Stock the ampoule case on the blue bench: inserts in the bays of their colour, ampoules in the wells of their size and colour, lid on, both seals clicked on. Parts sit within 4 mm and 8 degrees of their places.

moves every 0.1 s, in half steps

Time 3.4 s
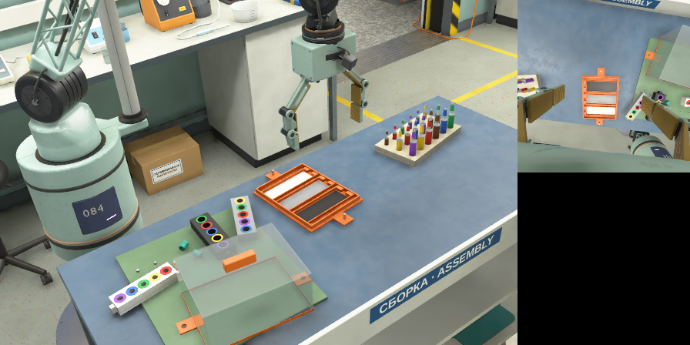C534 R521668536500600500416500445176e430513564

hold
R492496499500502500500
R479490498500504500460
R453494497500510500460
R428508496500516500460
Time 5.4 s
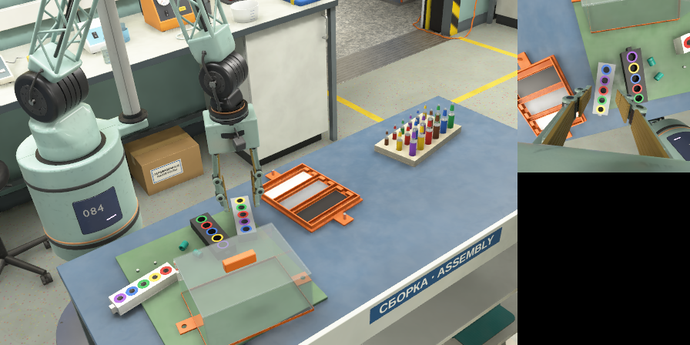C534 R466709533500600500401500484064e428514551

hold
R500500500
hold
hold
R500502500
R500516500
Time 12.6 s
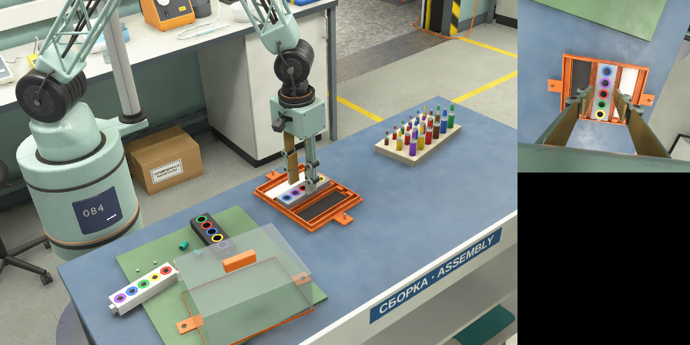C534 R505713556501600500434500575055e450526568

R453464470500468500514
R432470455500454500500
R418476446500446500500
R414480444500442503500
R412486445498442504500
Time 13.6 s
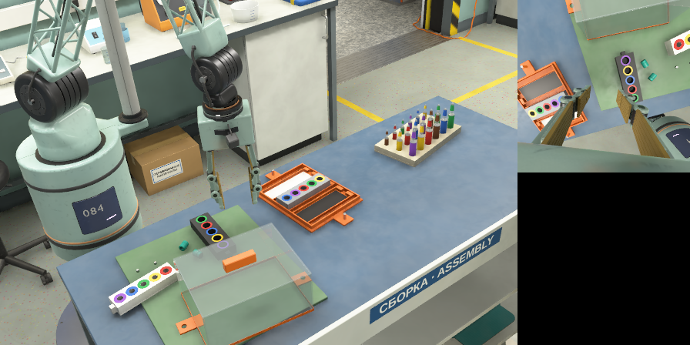C534 R463703528502600501401502483069e422511550

R415500446498444504500
R423506450498448504500
R444514462498460504500
R466524478496478505500
R486526491495492504500
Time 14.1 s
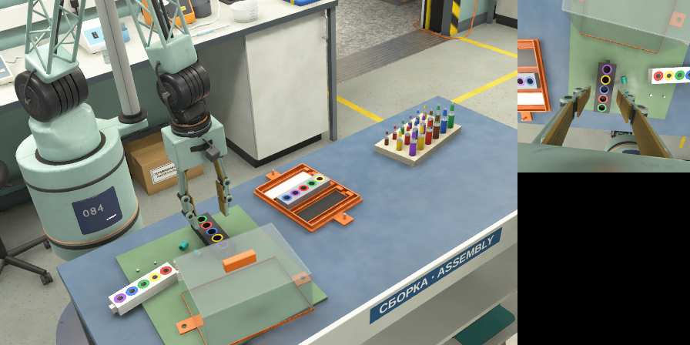C534 R448706518501600501414502450069e414510540

R496520498
R500510500
R501504502500500503500
hold
hold
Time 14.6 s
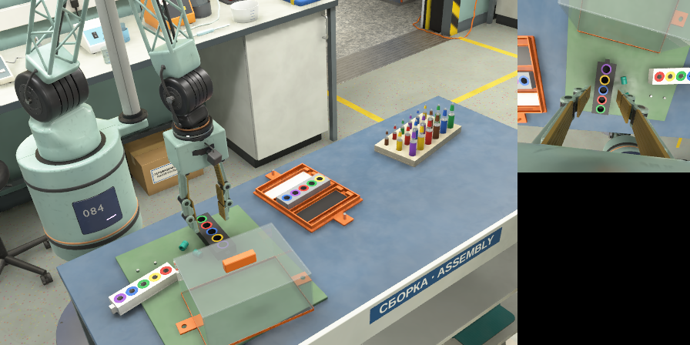C534 R447709518500600500414500449069e417512539

hold
hold
R500516500
R500532500
R500542500
R501538502
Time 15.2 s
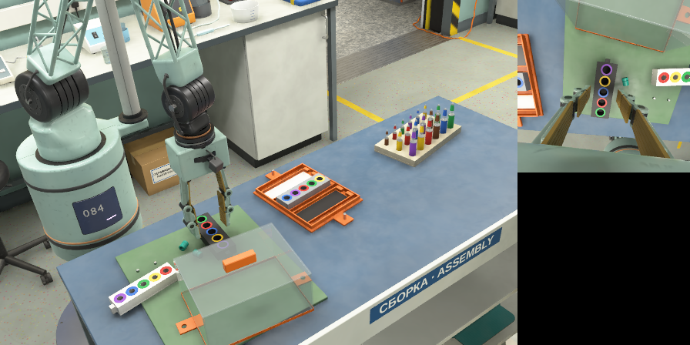C534 R447714518499600500414500449069e422516536

R501528502
R500516500
hold
hold
hold
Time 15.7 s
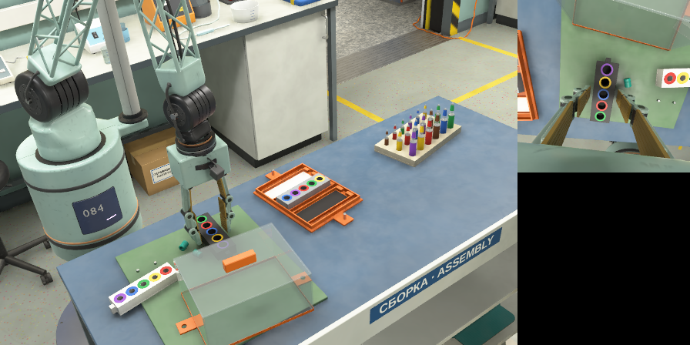C534 R447718518500600500414500449069e426519534

R500500500500500500478
hold
hold
hold
hold
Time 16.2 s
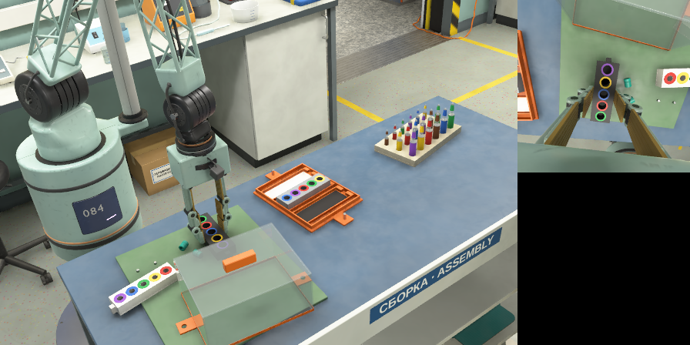C534 R447718518500600500414500449052e426519534

hold
R500500500500500500494
hold
hold
hold
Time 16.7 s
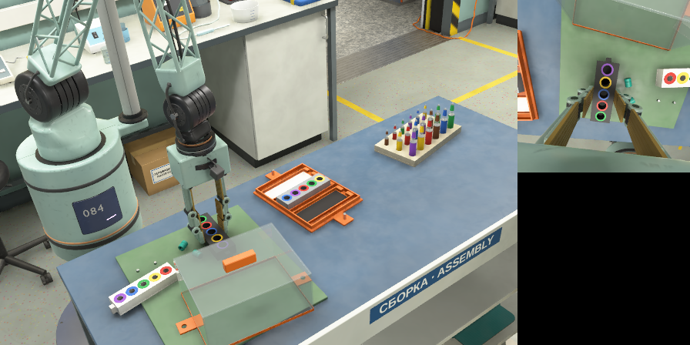C534 R447718518500600500414500449051e426519534

hold
hold
hold
hold
R503482500500498500500
R512464503500492500500
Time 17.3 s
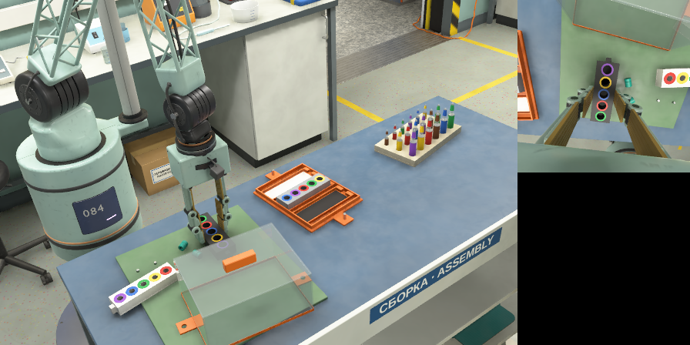C534 R448717518500600500414500448051e425518534

R537452513500474500500
R565456524500454500500
R584466530500442500500
R591478532502438499500
R592492534503438498500
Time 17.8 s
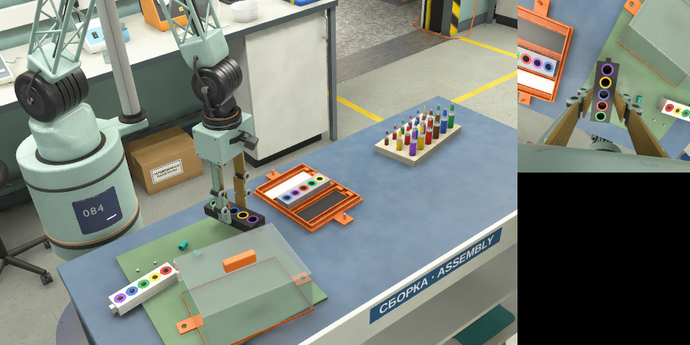C534 R465707524498600499443498418051e425514547

R592496537502436496500
R592498534502436496500
R592500534502436496500
R594502533502436496500
R594502533502436496500
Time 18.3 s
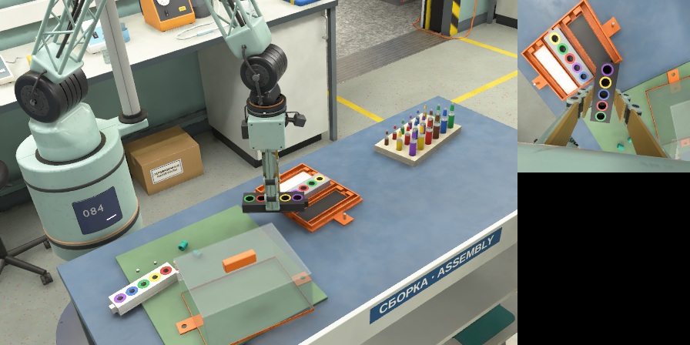C534 R489706534498600499500499400051e437519555

R594504533502438496500
R594508533502438496500
R589512534502438496500
R581516529502444496500
R559526519502460496500
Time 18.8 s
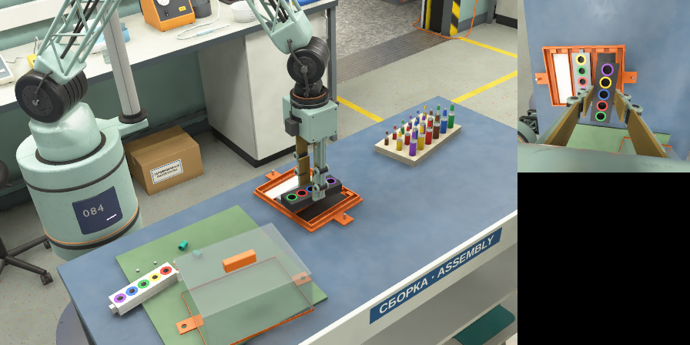C534 R511708542498600499551500414051e450527561

R534530512502478496500
R514526505501490494500
R503516500
hold
hold
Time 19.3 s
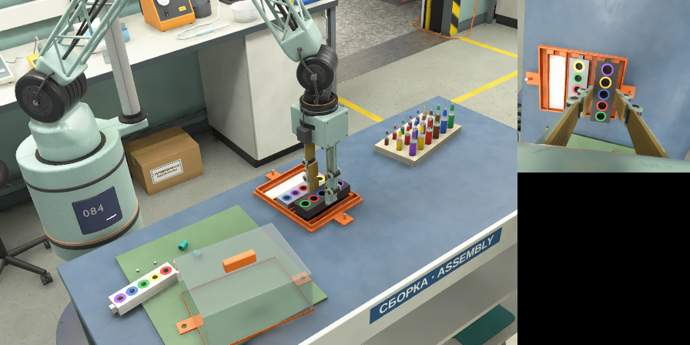C534 R518714544500600499563500423051e454531561

hold
hold
hold
R497502500
R497504500
R498504501
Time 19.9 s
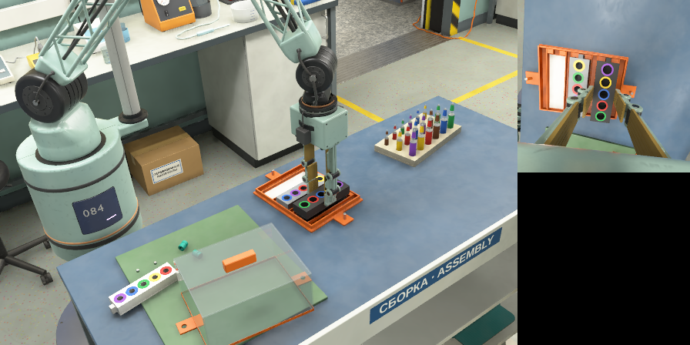C534 R518715544500600500563500423051e454532561

R498504501
R500506500
R500508500
R500508500
R500508500
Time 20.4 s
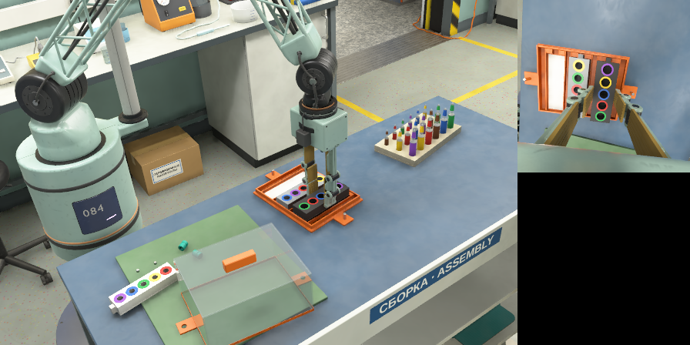C534 R518716544500600500563500423051e455533561

R500512500
R500500500
hold
hold
hold
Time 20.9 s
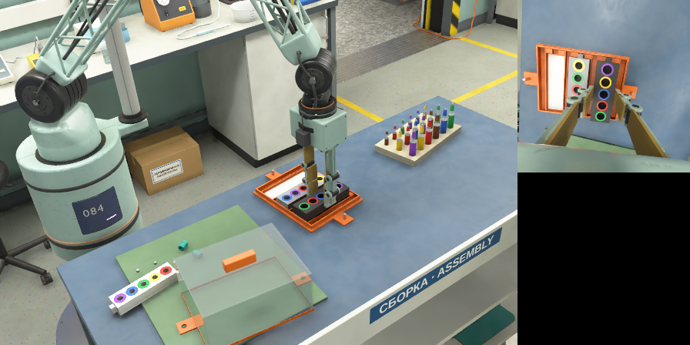C534 R518716544500600499563499423051e455532561

hold
hold
R500494500
R500488500
R500488500
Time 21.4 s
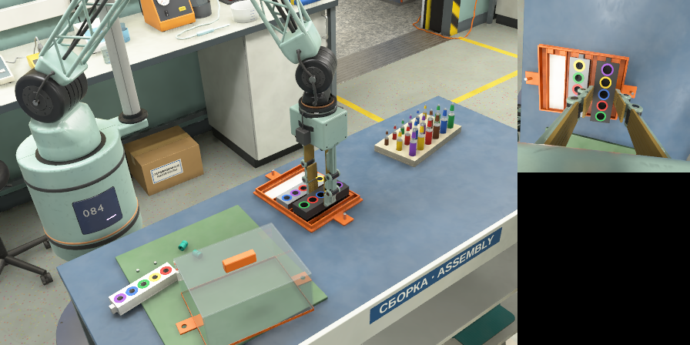C534 R517715544500600500563500423051e455532561

R500492500
hold
hold
hold
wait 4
R500500500498502501500
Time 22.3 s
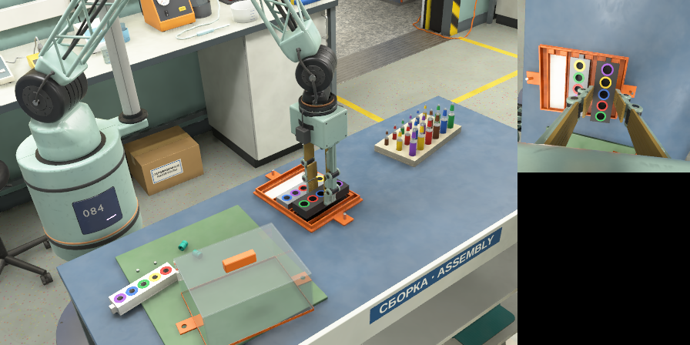C534 R517714544500600500563500423051e454531561

R502504499497502500500
R503508500
R501510502
R500510500
R500510500
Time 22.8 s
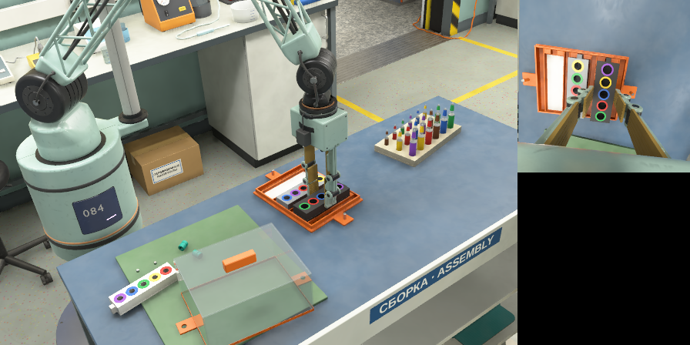C534 R518717544500600498563499422051e456533561

R500508500
R500508500
R500506500
hold
hold
hold
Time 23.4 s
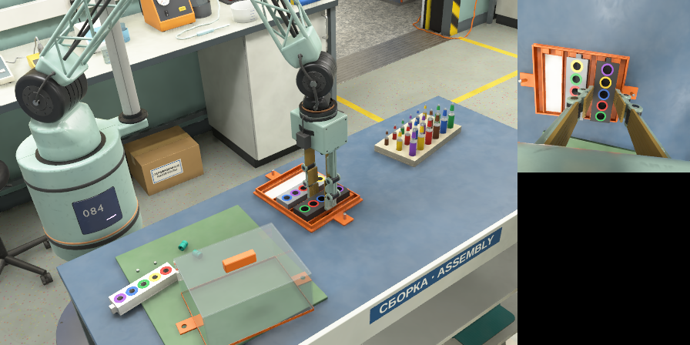C534 R518718544500600499563499422051e457534561

R500500500500500500510
R500500500500500500508
hold
hold
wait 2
R500496500
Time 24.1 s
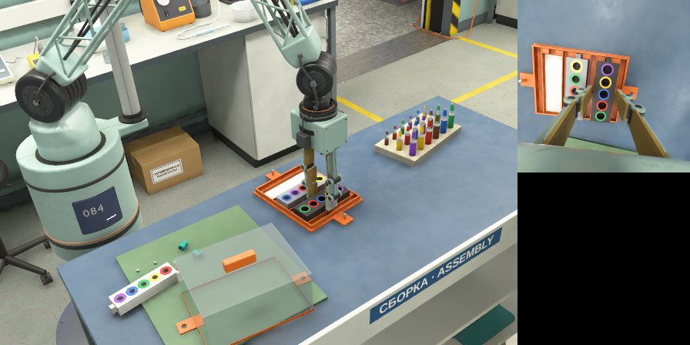C534 R518718544500600499563499422060e457534561

R500482500
R496462498500502500500
R482440489500514500500
R466428478500528500500
R445436466500544500500
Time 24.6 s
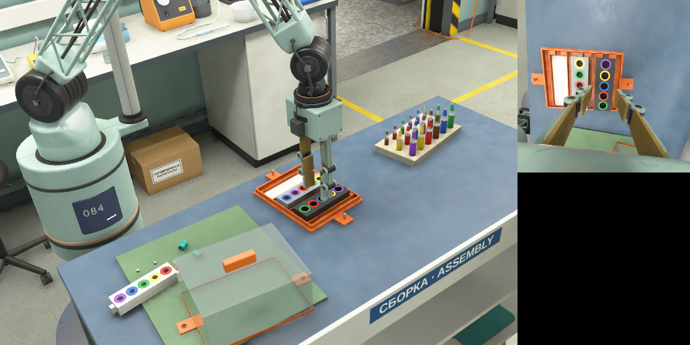C534 R514706542501600498554498416060e448525561

R432454458501556502500
R427470455501562502500
R426478453500562503500
R426486453500562503500
R424490451500562503500
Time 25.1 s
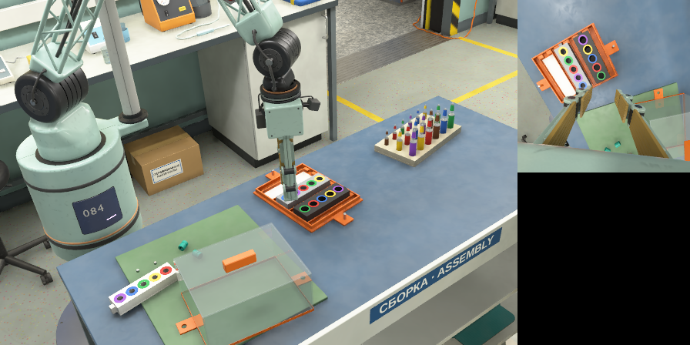C534 R497698531501600499507499400060e432516555

R424492451500562503500
R426492453500562503500
R426492453500562503500
R426494453498562504500
R424494454498562504500
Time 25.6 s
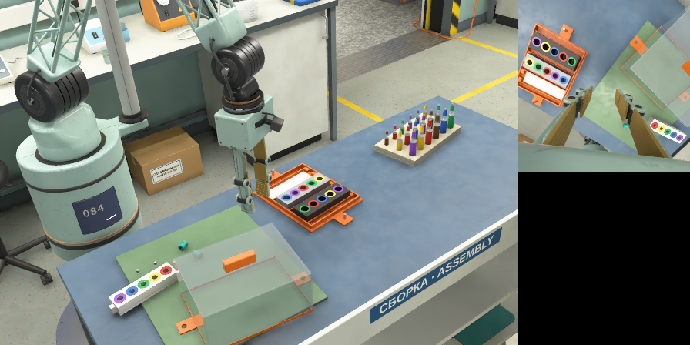C534 R477695518501600500451500413060e420510548

R426494453500562503500
R426492453500562503500
R426492453500562503500
R427494455498562504500
R426494453498562504500
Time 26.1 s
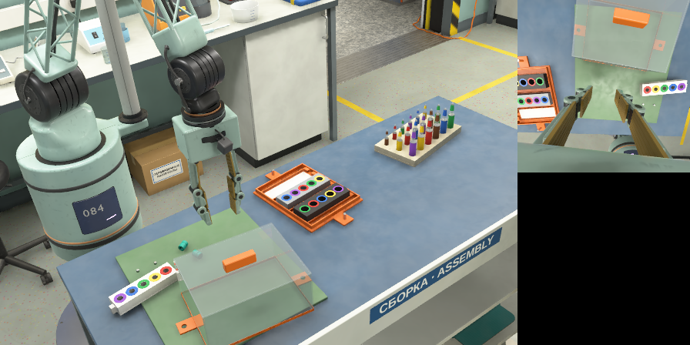C534 R455693504501600500408501460060e408507541

R426492453498560504500
R424492451500560503500
R426494453500562503500
R426496453498562504500
R426498453498562504500
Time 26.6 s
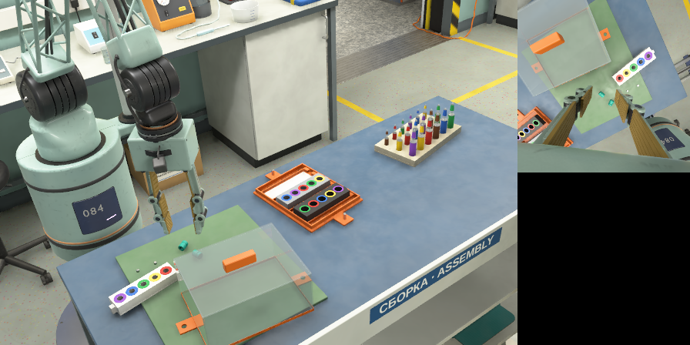C534 R435691492501600501401501517060e395504534

R424504451498562504500
R426512453498562504500
R428524453498560504500
R435546459498554504500
R445562466498544504500
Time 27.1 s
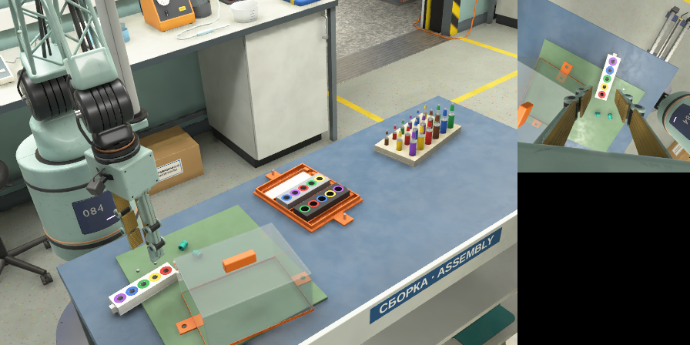C534 R416696479501600501426500567060e387506523

R467564479498526504500
R486550491497510502500
R498534497
R500518500
R501506502
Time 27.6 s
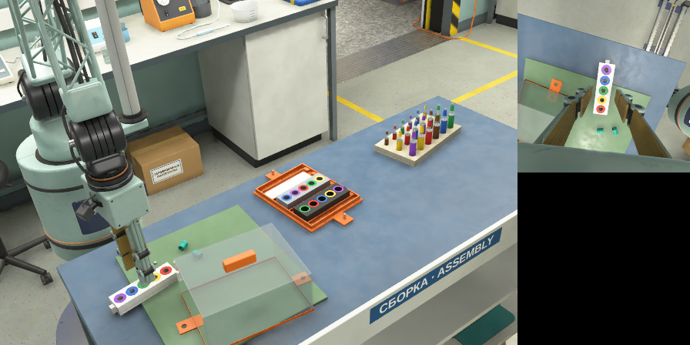C534 R411708476501600500435500576060e390513512

hold
hold
hold
hold
R500518500
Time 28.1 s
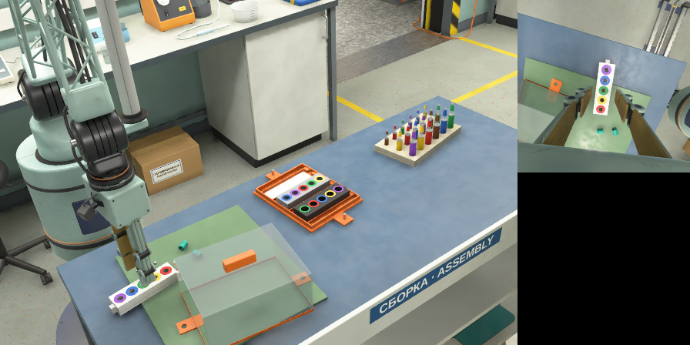C534 R411708476500600500435500576060e390513512

R502534499
R502544499
R500540500
R500528500
R502516499
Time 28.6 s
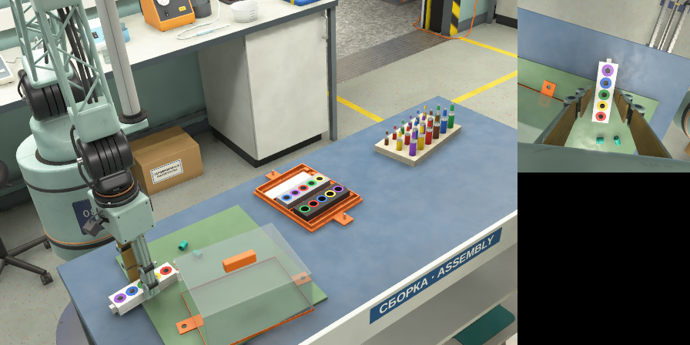C534 R412718476500600500435500576060e395520504

hold
R500502500
hold
R500500500500500500479
hold
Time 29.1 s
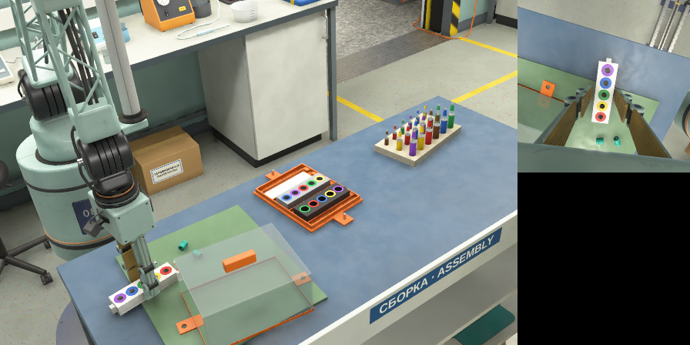C534 R412718476500600500435500576058e396520503

hold
hold
hold
hold
R500500500500500500494
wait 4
R502484503500498500500
R507470510500492500500
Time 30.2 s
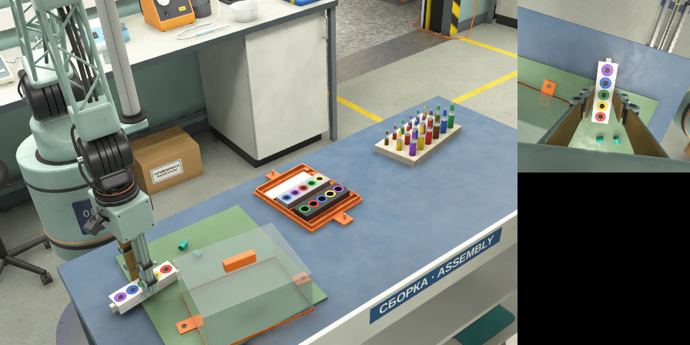C534 R412718476500600500434500575043e395519505

R523464528500474500500
R543470545500456500500
R555478561501444502500
R560484565502440499500
R560490565503438498500
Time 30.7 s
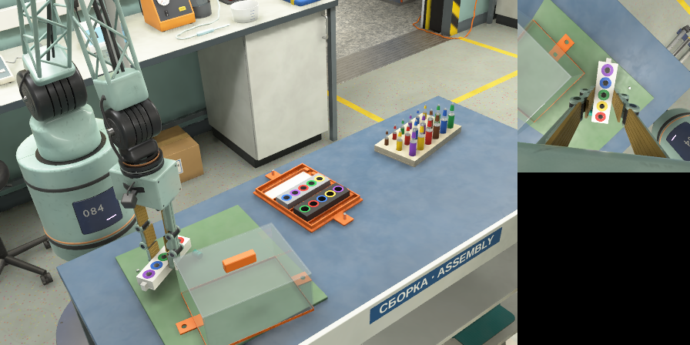C534 R425710491499600499407500538043e401513519

R559494566503436498500
R560496568504436499500
R561496566504438499500
R561498566503438498500
R561498566503436498500
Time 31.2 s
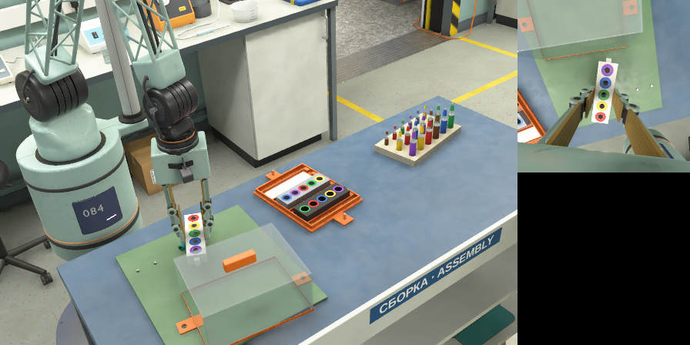C534 R439709507499600499401498485043e413512532

R560496568503436498500
R561496566503438498500
R561498567503438498500
R561498566503438498500
R561496566506438498500
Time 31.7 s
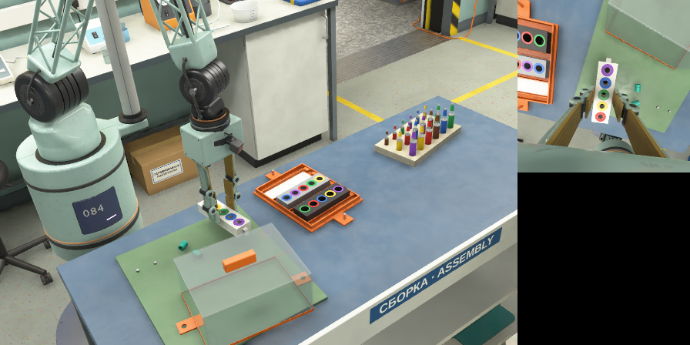C534 R457708526499600498431498428043e423513546

R561496566506436498500
R561498567503436498500
R561498566503438498500
R560498568503438498500
R561498567503438498500
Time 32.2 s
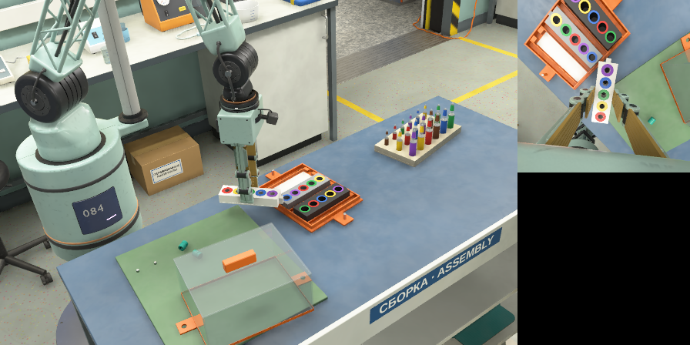C534 R472708542499600498478498403043e431514559

R561498566503438498500
R561500566504436499500
R561502567504436499500
R563504565503438498500
R559508563503440498500
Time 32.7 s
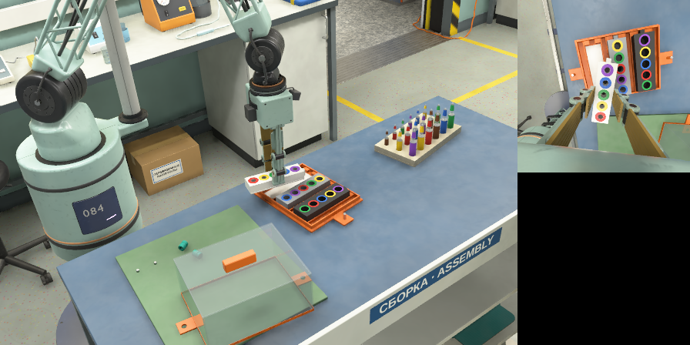C534 R490708562499600498541499409043e439517571

R553514558503446498500
R540522540505462496500
R522526523505478496500
R510524507503490498500
R502514503
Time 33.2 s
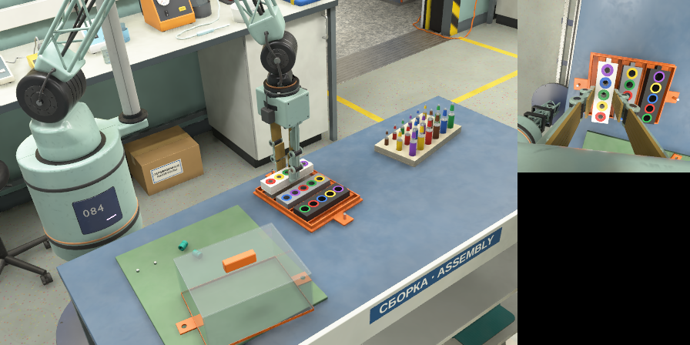C534 R497714570499600500563500423043e447522577

R500506500
hold
hold
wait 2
R500502500
R501506502497500500500
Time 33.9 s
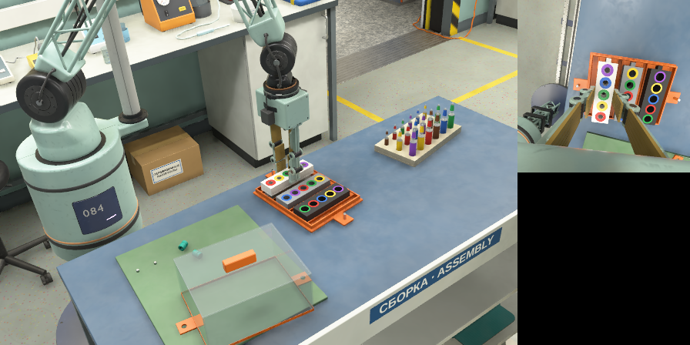C534 R497714570500600500563500422043e447523576

R501510502
R500508500497500500500
R500508500
R500508500
R502508499
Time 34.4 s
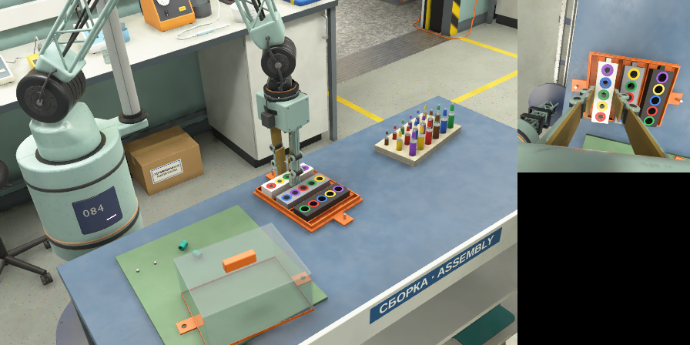C534 R497717570500600498563499422043e449524577

R500508500
R500506500
hold
hold
hold
R500500500500500500510
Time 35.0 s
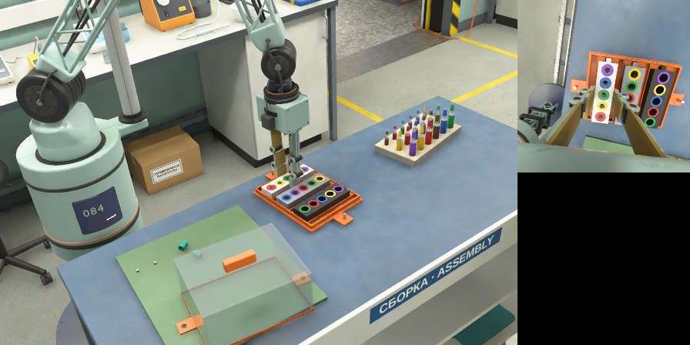C534 R497718570500600498563499423043e450525577

R500500500500500500508
hold
hold
hold
hold
R500498500
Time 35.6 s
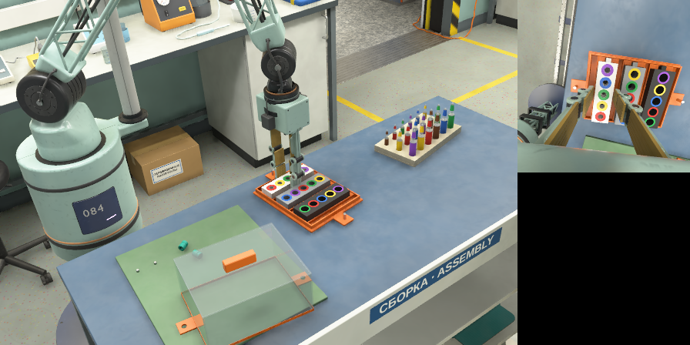C534 R497718570500600498563499422052e450525577

R500482500
R504464502
R522444509
R544438520500500500475
R568446532
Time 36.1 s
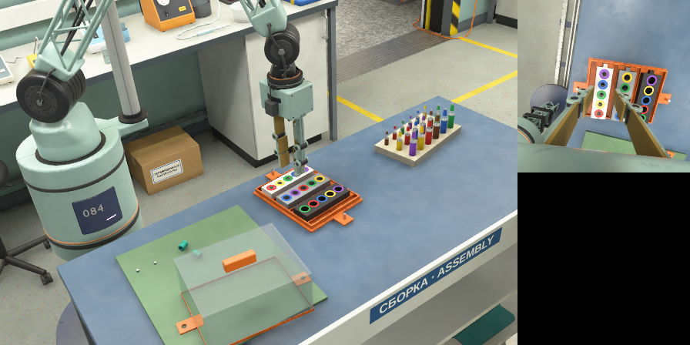C534 R500709571501600498563498422052e444520579

R586458539501498502500
R597472540
R598480542500498500500
R598486542
R599490544500498497500
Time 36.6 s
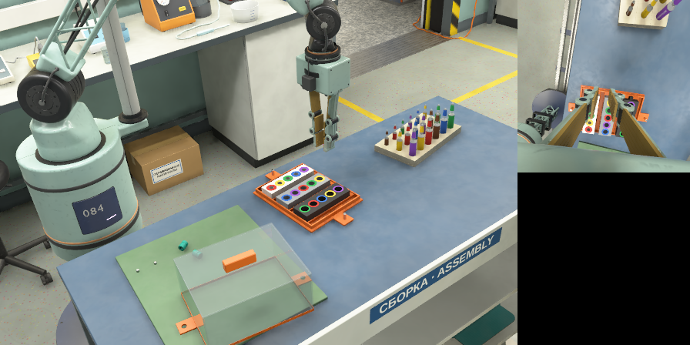C534 R526699583499600498564499423027e451525587

R601490542502498496500
R599488544502498496500
R601488542502498496500
R601490542502498496500
R599492544502498496500
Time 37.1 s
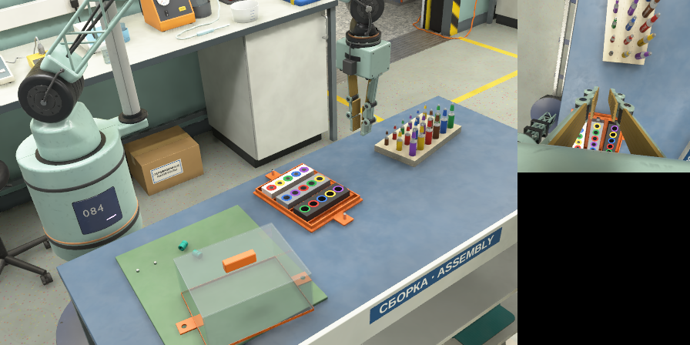C534 R553696594498600498566500425027e463536593

R599490544502498496500
R599490544502498496500
R601490542502498496500
R600492541501498494500
R600492541501498494500
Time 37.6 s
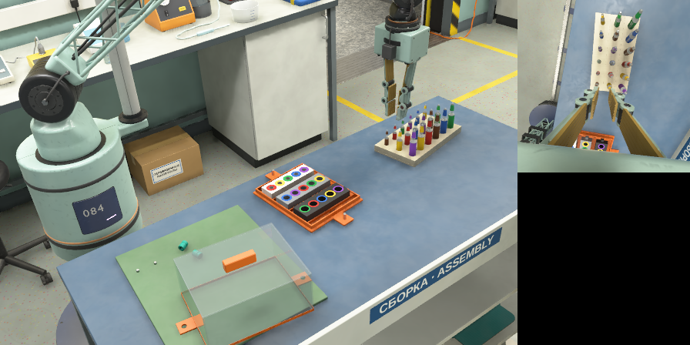C534 R576693605498600499567501426027e476553599

R601492542
R601494542502498496500
R594498540
R589502536502498496500
R575508531501498494500
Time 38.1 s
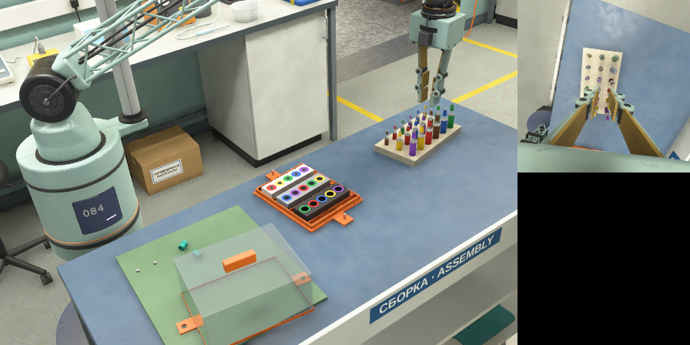C534 R604690617498600499568501427027e492579605

R561516525501498494500
R537516517
R520516507
R507510502
hold
